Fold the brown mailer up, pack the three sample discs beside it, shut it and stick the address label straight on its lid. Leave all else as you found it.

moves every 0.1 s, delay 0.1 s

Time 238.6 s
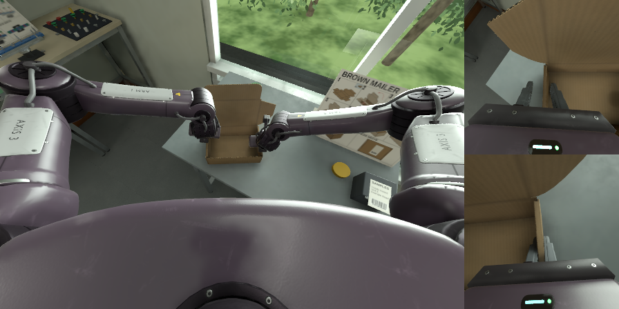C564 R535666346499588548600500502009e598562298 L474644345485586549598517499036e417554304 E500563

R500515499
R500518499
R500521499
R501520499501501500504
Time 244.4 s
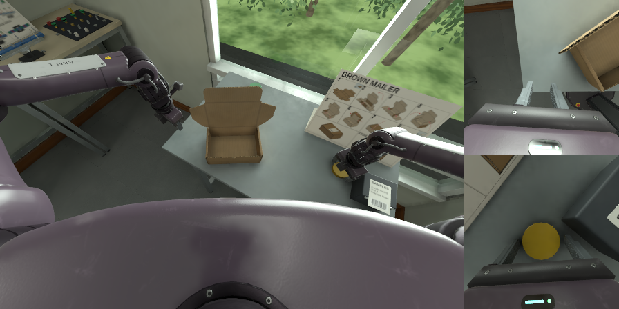C564 R628670310525597507529500404094e632555251 L444637349499599514579509439036e396542290 E500563

hold
R500499499500500500460
R500499499500500500460
R499499499501500500490
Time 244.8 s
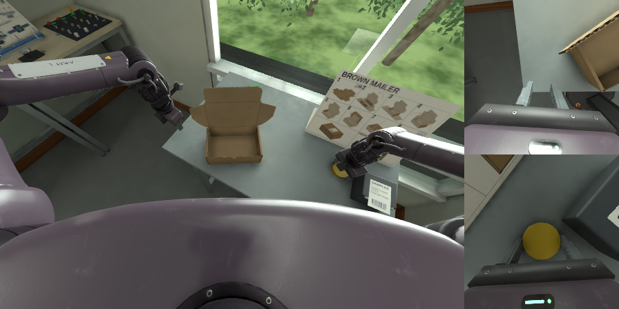C564 R628670310525597507529500404075e632555251 L444637349499599514579509439036e396542290 E500563

R499499499501500500490
R499499499500499500490
hold
hold
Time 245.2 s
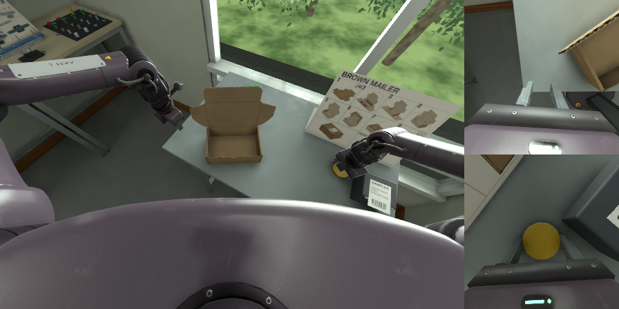C564 R628670310525597508529500404074e632555251 L444637349499599514579509439036e395542290 E500563

hold
hold
R494481501500499500500
R486464503500496500500
R470467506500491499500
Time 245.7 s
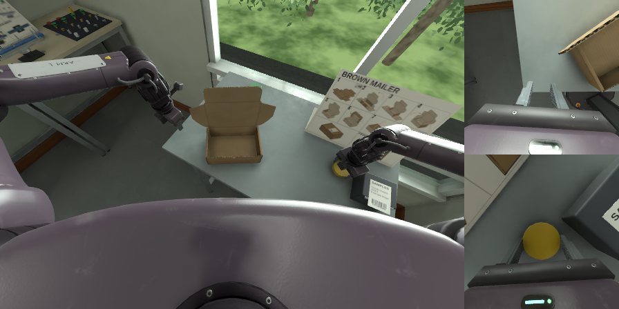C564 R627665311524597508531500405074e632554249 L444637349499599514579509439036e395542290 E500563

R455480509500487499500e497498517
R447488512500485500500e493498528
R446490513500484500500
R446491513500484500500
